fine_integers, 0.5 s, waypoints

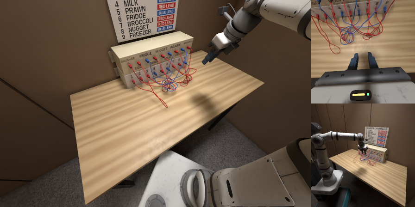R 498 163 243, 19 32 -93, 85 -53 -1, 29. Base. Head 26 52. Camera -8 183 491, 56 27 -78, 43 -90 0
49797,16320,24297,-25512,-14033,-4831,2877,0,0,0,4499,9018

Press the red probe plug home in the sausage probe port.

51595,13225,24517,-25686,-14111,-4555,2877,22,4,1,4489,9017
